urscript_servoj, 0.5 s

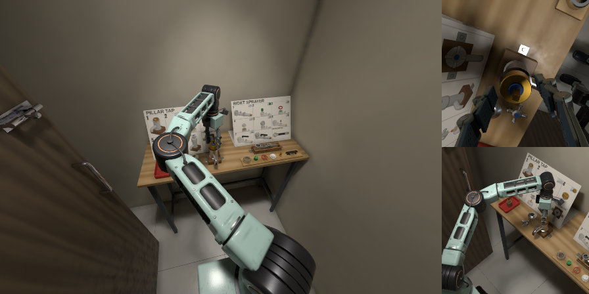R joints -39 78 -91 71 -101 -96 19, 634 32 139, -1 0 -100, -79 -62 0, 64. Torso joints 369. Base. Camera 2 118 673, 73 -15 -67, -20 -98 0
servoj([-0.6759, 1.3585, -1.5959, 1.2429, -1.7646, -1.6696, 0.3263])
rq_move(136)
set_torso([0.369])
set_base([0.000, 0.000, 0.0000])

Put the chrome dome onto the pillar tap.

servoj([-0.7726, 1.2938, -1.6217, 1.3796, -1.7789, -1.5747, -0.3478])
